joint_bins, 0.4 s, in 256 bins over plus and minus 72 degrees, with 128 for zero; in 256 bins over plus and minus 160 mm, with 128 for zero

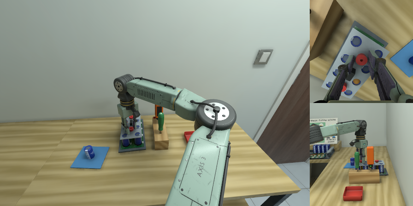R joints 53 108 -87 94 108 -91 18, 752 -35 101, 0 0 -100, -41 91 0, 35. Torso joints 600. Base. Camera 243 -24 552, 82 -23 -52, -27 -96 0

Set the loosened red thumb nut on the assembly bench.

128 131 126 128 130 130 161 36 128 128 128 128
